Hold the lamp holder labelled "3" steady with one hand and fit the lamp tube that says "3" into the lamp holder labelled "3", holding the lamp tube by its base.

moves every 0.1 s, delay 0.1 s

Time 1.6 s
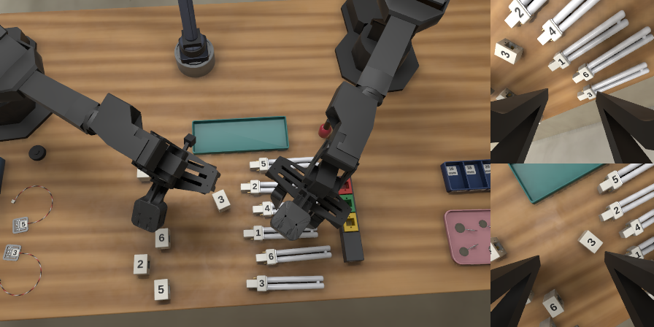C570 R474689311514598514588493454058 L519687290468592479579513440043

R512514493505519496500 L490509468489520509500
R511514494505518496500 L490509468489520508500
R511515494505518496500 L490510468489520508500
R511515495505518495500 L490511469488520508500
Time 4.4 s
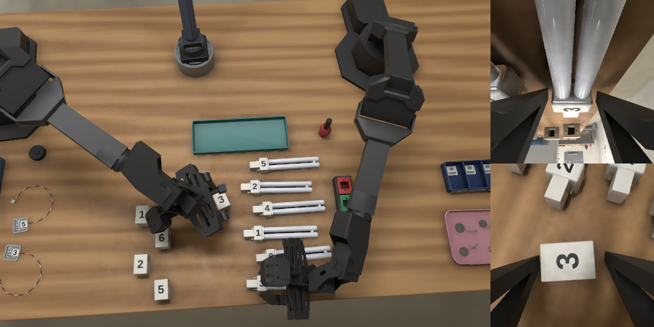C570 R485723307534593516537502407058 L508721262431572492506495400043

hold
R502496501499500499460 L498497499499500501460
R502496500499500499460 L498497499499500501460
R503495500499500499460 L498497499499500500461
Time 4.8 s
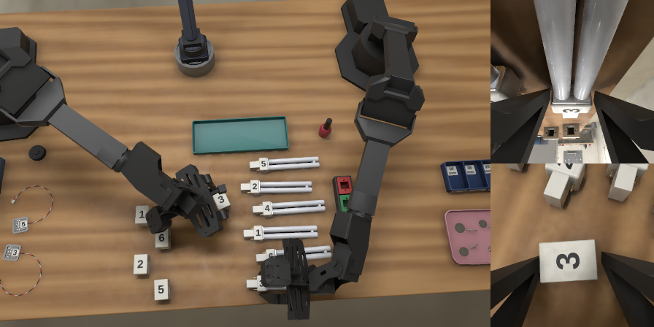C570 R485724307534593516537502407047 L508721262431572492506495400035

R503495500499500499460
R503495500500500499490
R503495500500500499490
R503495500500500499490
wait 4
R503482495499500495500 L498481500498500501500
R503471491498501492500 L498466502497500501500
R500468486499502490500 L495455511497497500500
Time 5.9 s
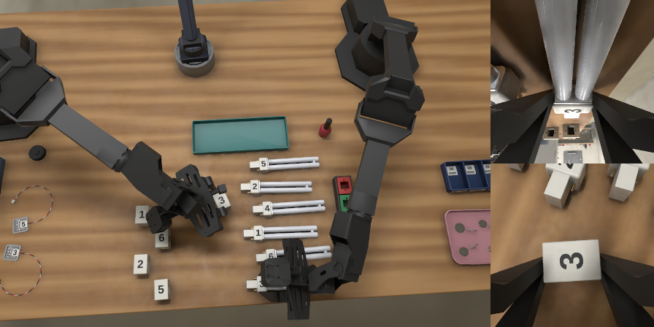C570 R485724307534593516538503407039 L508721262431572492506495400032

R496467482499503488500 L491446523497494499500
R493467480499504487500 L484441535495490497500
R493469480499504486500 L479441545495487495500
R494471481499504487500 L477449553495486494500
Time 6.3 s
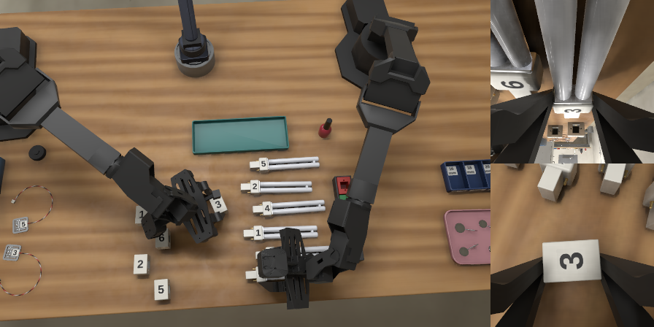C570 R483724304539590518536503407039 L507718268433574491511499401032

R495473482499504488500 L477457557496485494500
R497479486500503490500 L478464559496485494500
R498486490 L479470559496485494500
R498492493499501495500 L479477555496488495500
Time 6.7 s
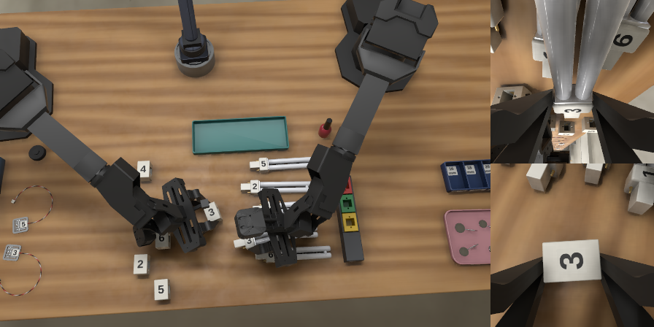C570 R481724300547586519533503406039 L500712285443580483527499404032

R496497494499501498500 L479485547496491497500
R495503495499500500500 L483498533497495498500
R493507496499500502500 L488507519498498499500
R493508497 L493504508
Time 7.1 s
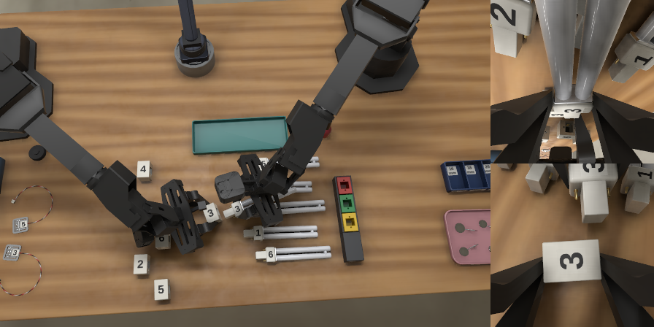C570 R481724300550584520532503405039 L495715301452585477539497408032

L496499502
hold
R493508497
L498496500499501502500
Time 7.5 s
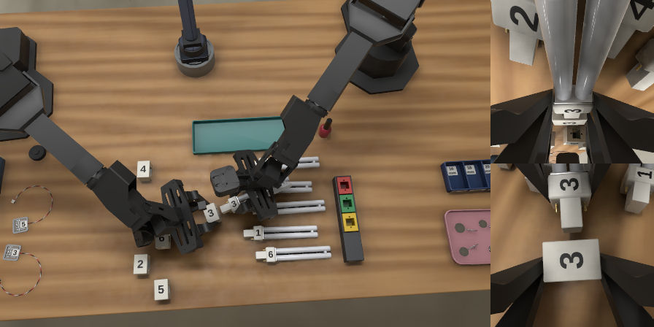C570 R481724300550584520532503405039 L493717303452585476539496408032

L497498499498503505500
L496500498497505507500
L496501496496505508500
L496501495497504507500
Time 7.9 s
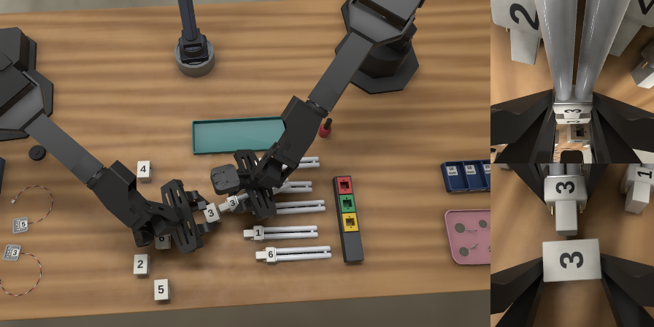C570 R481724300550584520532503405039 L493717304449583477535496407032

L493496494497502506500
L491493492
L492491491497500503500
R493508497 L493491489
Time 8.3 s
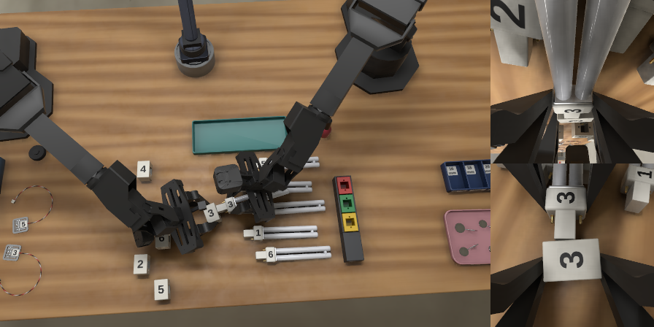C570 R481724300550584520532503405039 L491718303444580478532496405032

L494492490497499503500
L495494491
L496497492498498502500
L497497494499497500500
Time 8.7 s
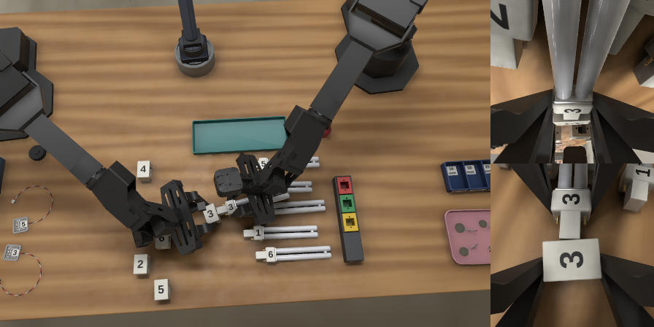C570 R480724300550584520532503405039 L491719302443579477531495405032

L494488496499496499500
L491480498499495498500
L488480500499495497500
L487483502499496497500
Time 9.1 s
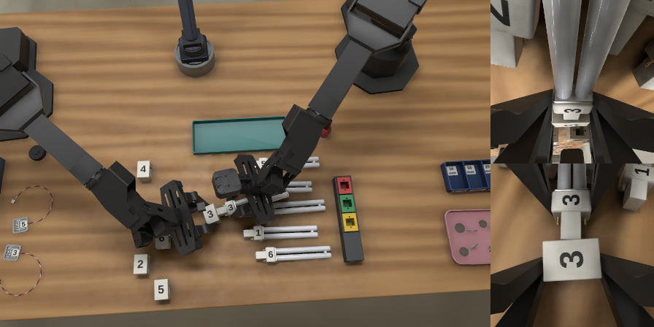C570 R480724300550584520532503405039 L491719302446581476535496406031

L487490503499498498500
L488497504500500499500
L489498504
L489499504499502500500
